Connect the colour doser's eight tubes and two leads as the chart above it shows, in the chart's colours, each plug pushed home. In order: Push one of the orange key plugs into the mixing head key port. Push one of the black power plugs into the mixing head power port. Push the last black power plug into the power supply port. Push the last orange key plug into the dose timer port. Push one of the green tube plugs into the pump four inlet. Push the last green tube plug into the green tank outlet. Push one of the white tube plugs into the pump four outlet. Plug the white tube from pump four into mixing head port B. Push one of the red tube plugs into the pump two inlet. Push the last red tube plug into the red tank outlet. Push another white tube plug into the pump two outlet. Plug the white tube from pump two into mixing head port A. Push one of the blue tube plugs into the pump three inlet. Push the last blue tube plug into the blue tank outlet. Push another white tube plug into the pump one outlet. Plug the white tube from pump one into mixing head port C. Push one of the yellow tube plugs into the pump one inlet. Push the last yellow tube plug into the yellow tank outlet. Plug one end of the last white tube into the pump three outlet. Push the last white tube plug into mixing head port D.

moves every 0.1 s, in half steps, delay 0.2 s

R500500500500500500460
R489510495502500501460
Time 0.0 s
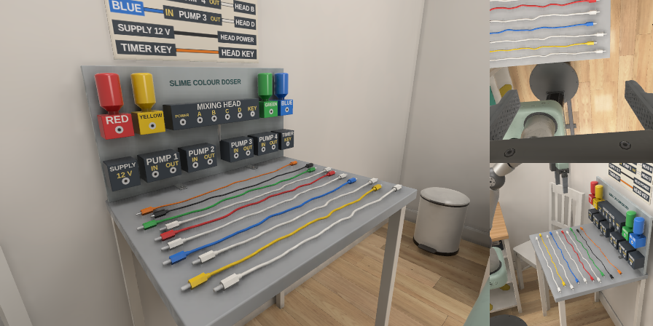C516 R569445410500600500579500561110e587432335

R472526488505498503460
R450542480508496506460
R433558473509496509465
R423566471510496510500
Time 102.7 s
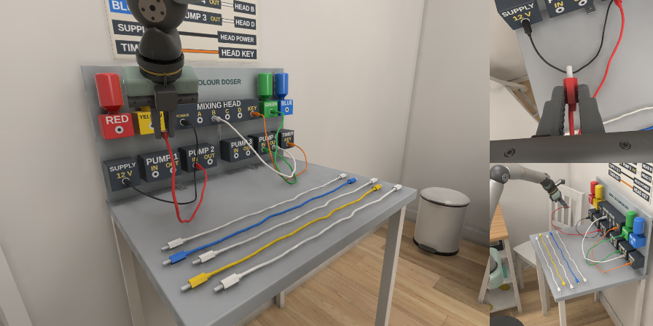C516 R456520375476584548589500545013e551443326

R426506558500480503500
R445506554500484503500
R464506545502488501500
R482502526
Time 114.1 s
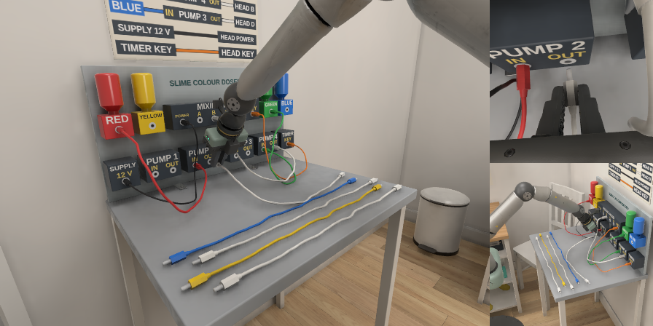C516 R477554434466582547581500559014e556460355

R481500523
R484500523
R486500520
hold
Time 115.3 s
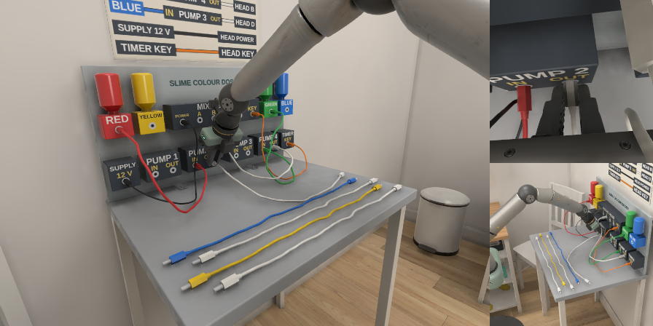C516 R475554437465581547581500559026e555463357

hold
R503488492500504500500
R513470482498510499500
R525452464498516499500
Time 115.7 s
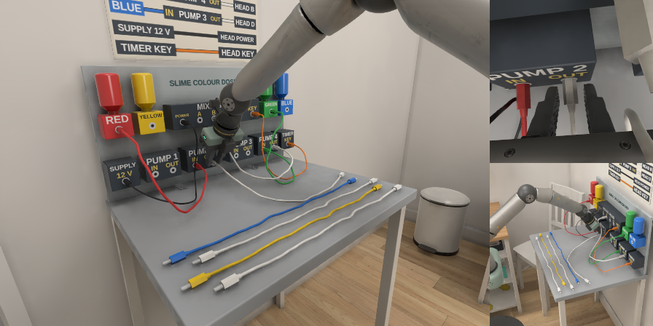C516 R476552436466581548582500557026e555461356

R542442447498522499500
R551440433498526499500
R559442429498528499500
R568446430500530497500
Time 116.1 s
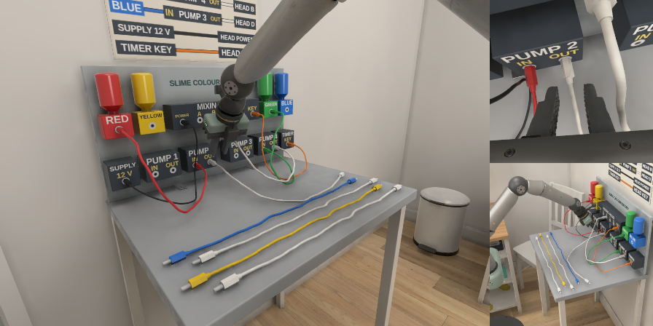C516 R484541425474582551589501545026e557448341

R577446439500530497500
R587452459498530499500
R602460483498532499500
R607478507498532499500
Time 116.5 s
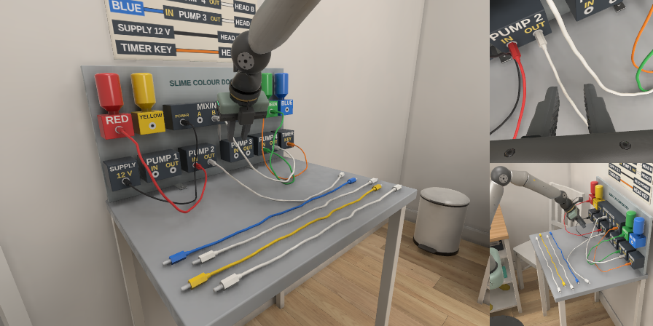C516 R501529412486582556597501524026e564437324

R610498521498530499500
R611514529497530498500
R609524532498530499500e520496514
R606530533498528499500e513500519
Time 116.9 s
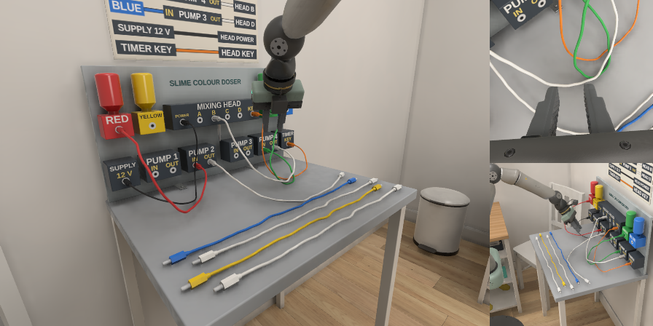C516 R525528416499583556600500501026e571433320

R604534533498528499500
R601536534498528499500
R602536535500528500500
R598540534500528500500
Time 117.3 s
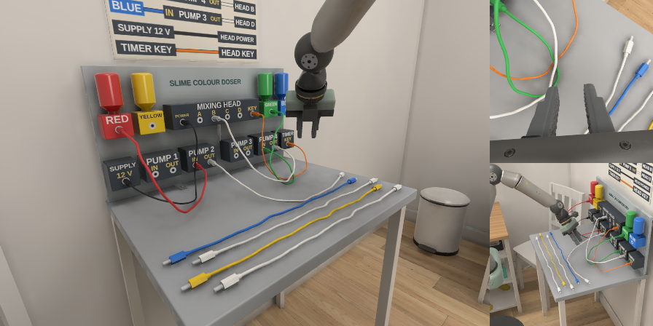C516 R548535423512583554598500479026e573434325

R591548534500528500500
R574560534499530502500
R552574534497528500500
R528576529498524499500
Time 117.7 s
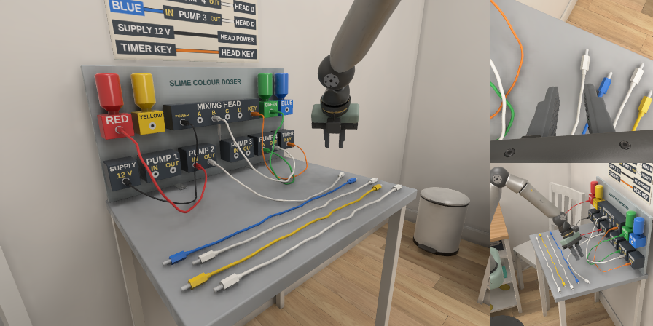C516 R568546431523584550591500458026e570438334

R511564522500520500500
R502542514500512500500
R501520506
hold
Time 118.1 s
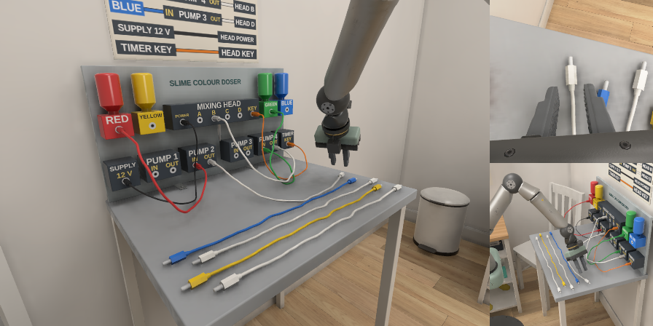C516 R572560436530584545583500445026e562448345

hold
hold
R504512505
R508524513
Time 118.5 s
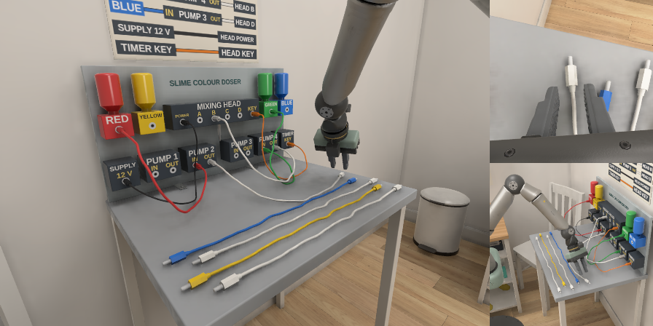C516 R572561436530584545583500445026e561448345

R509532516
R509532516
R509528516
R506522512
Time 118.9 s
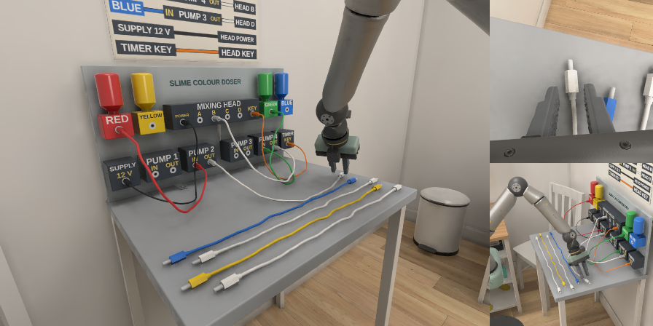C516 R574567439530584545583499445026e560453350

R504512505
hold
hold
R500500500500500500475
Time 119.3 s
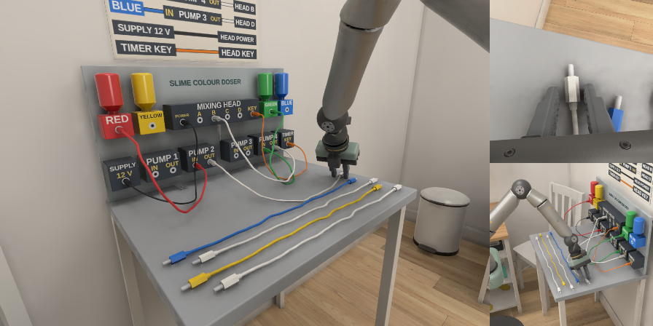C516 R575570441530584545583500445026e559455352

hold
hold
hold
R498488499500496500500
R497466498500492500500
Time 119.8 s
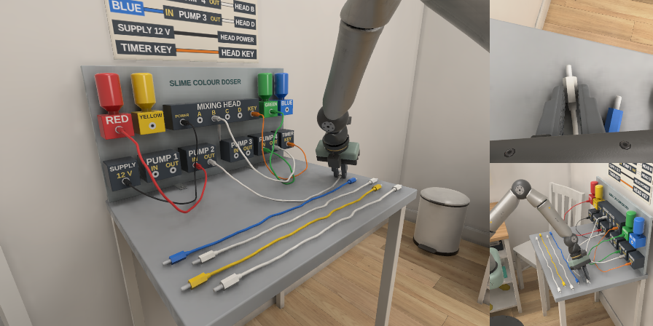C516 R575570441530584545583500445014e559455352

R495444487500486500500
R492428470500478500500
R486424451500474500500e553436432
R476430437500474500500e551438423
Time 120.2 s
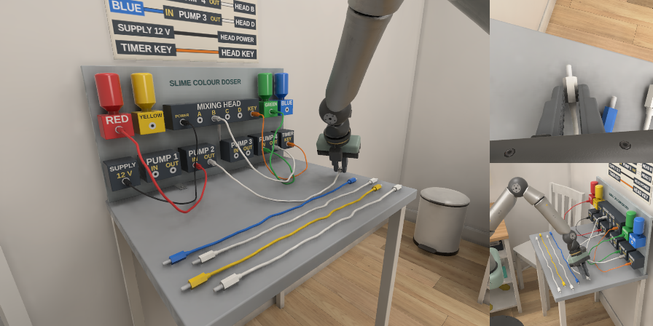C516 R574561438526584547588500452014e565446344

R462438432500474500500
R443444436500474500500
R429450445500474500500
R419454451498472499500
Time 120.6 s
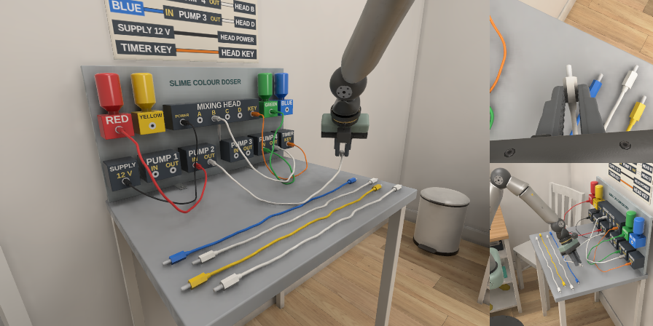C516 R567546425516584552596500471014e575434328

R416456453498472499500
R414456455499474502500
R414456455499474502500
R413458457500474500500
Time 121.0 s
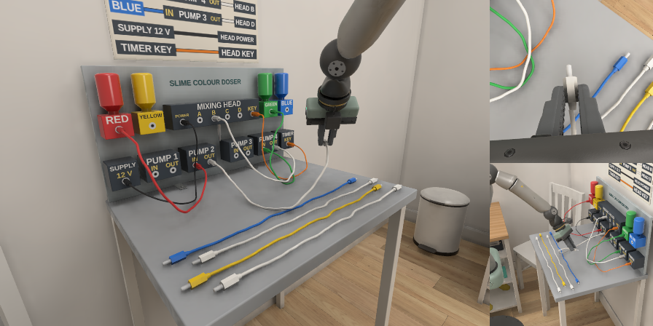C516 R549535414505584554600499492014e580430318

R410460461500474500500
R406462471500472500500
R401468485500470500500
R398476499499470502500
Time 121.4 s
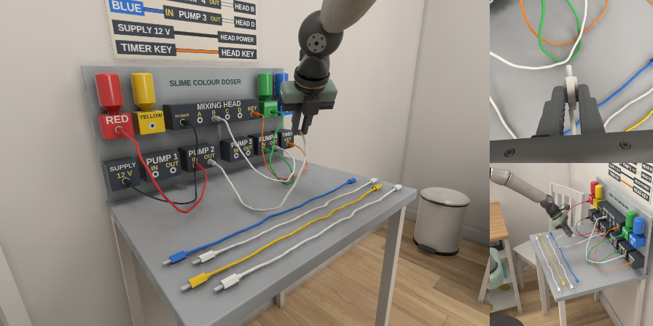C516 R526525404492584554599500515014e581429313

R398484517499472502500
R400490528500472500500
R400494535502472501500
R405496541502474501500
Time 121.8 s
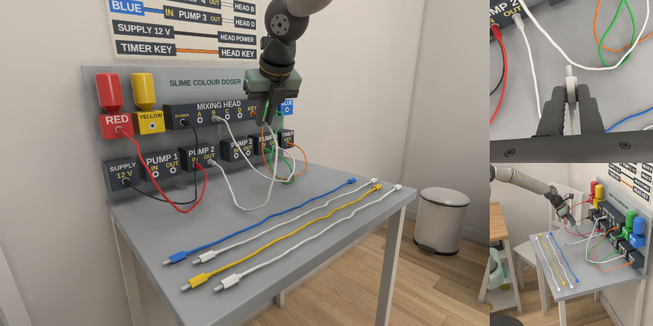C516 R506521406482584551594500534014e573432320

R414500547500476500500
R425504552499476502500
R441506554500478503500
R458506549502484501500
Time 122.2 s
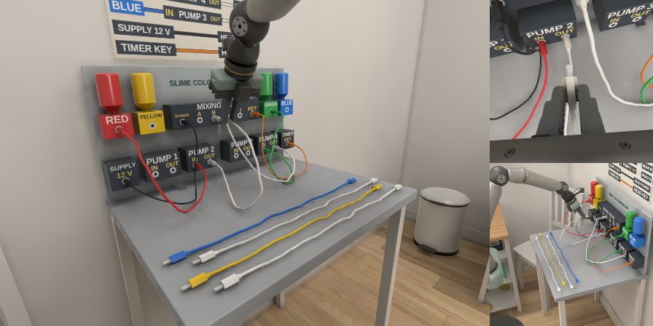C516 R486521415473585546585499552014e564440334

R474504533502490501500
R490502515
hold
hold
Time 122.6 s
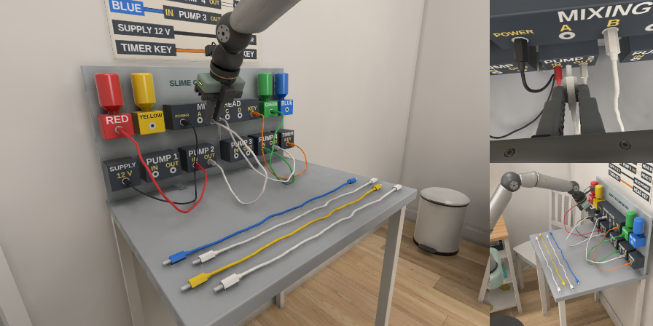C516 R478522424467584543579500561014e561446341

hold
hold
hold
hold
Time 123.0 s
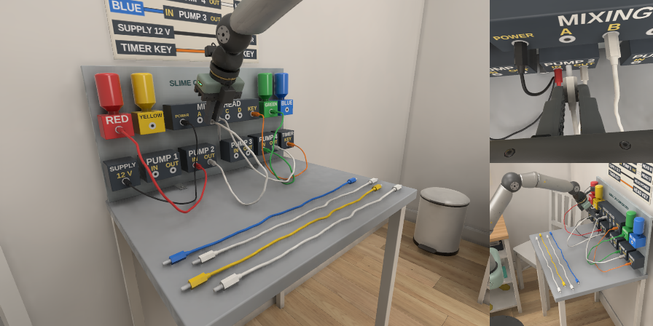C516 R478522424467584543579500561014e561446341

hold
hold
hold
R488500514498500499500
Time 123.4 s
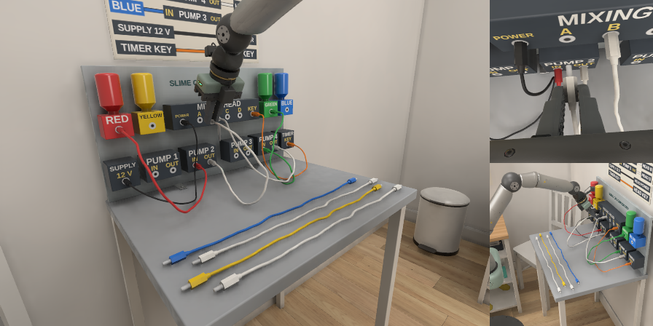C516 R478522424467584543579500561014e561446341

R478502528497502498500
R475504532
R480500525500502500500
R483498520
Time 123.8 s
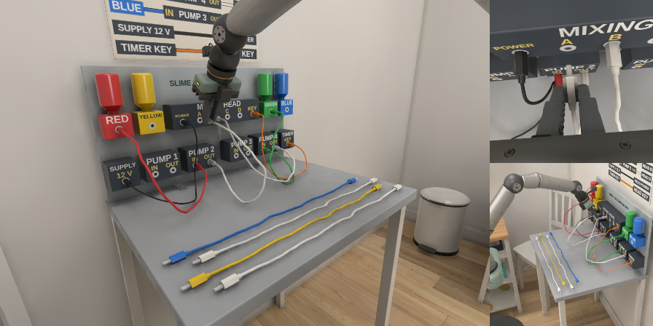C516 R475522428468585542580500560014e558450345

R485500519
R482500522
R482500522
R486502520
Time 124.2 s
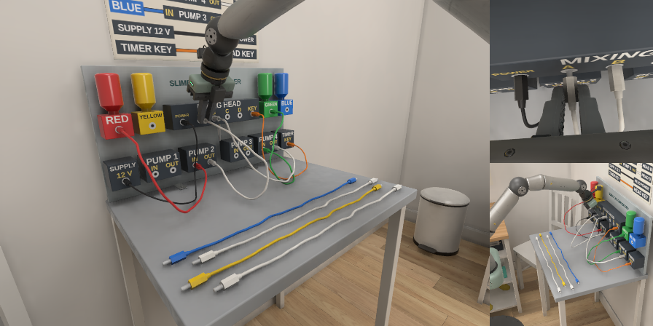C516 R472522432469586542580500559014e555454348

R491500513
R495500507
R501500498
R502500497
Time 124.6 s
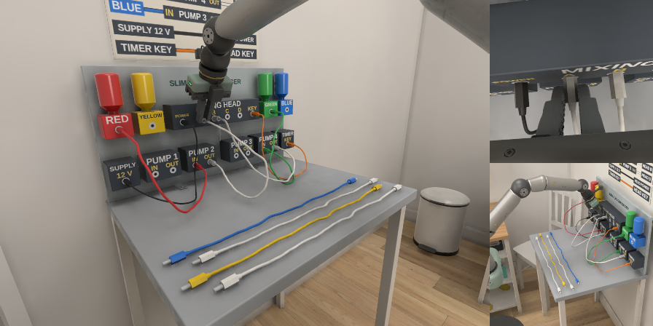C516 R471522433470586541580500560013e554455349

hold
hold
R501500498498500499513
hold
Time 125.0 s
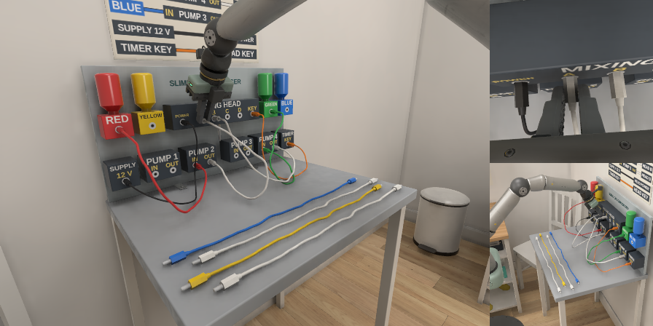C516 R471522433468585543580500560013e555454348

R501500498500500500500
hold
R503498500
R507484493500506500500
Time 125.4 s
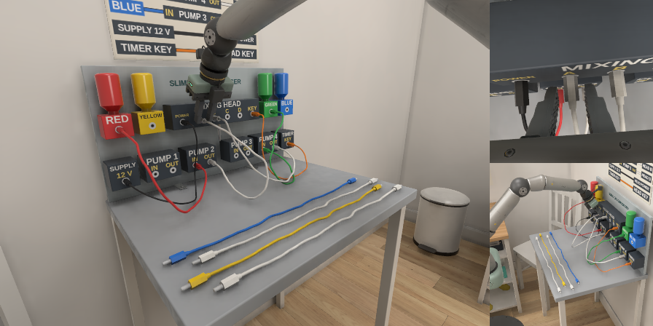C516 R471522433469585542580500560026e555454348

R514468483500516500500
R537470479500524500500e514468466
R560486481500532500500e522462462
R581506488500536500500
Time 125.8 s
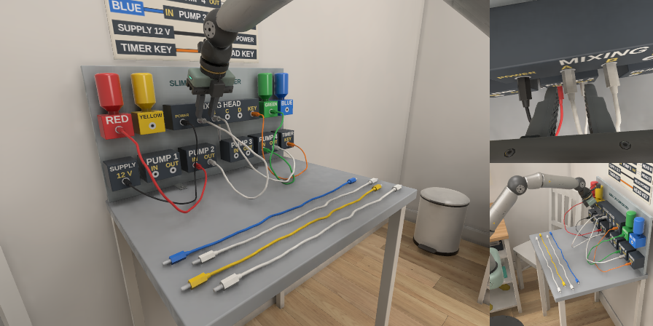C516 R475517430473585545586500551026e557449343

R590524490500536500500
R597532494500536500500
R599534494500538500500
R598534493501538498500
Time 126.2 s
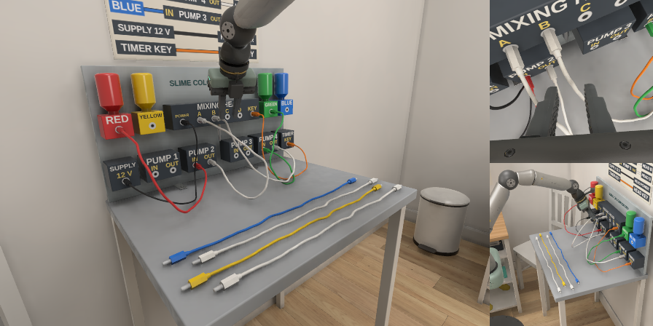C516 R495521427486585551597500525026e561442335

R598534493501538498500
R597532494500536500500
R598534495498536499500
R597534494498538499500
